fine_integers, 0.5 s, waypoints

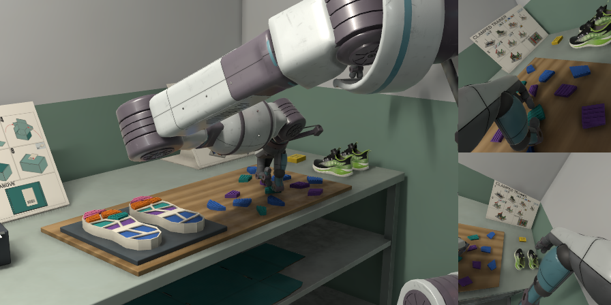R 651 -183 333, 0 0 -100, 100 0 0, 119, tips 21 -14 152, 30 130 154, 6 130 155. L 665 95 22, 0 0 -100, -100 -7 0, 12, tips 24 -34 133, 26 -79 135, 9 -54 88. Base. Camera -872 719 539, 92 -30 -24, -31 -95 0
65064,-18317,33318,22209,22207,9,11900,2127,-1355,15192,2995,12958,15361,573,13026,15452,66483,9546,2154,22985,-21378,-20,1188,2399,-3449,13292,2609,-7911,13486,894,-5442,8801,0,0,0

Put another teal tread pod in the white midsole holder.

65067,-18320,33323,22210,22206,11,11900,2124,-1353,15192,2996,12954,15362,572,13023,15453,64948,14087,4789,23522,-20692,-20,0,2452,-4013,13127,2742,-7226,13246,895,-5501,8116,6,-8,2
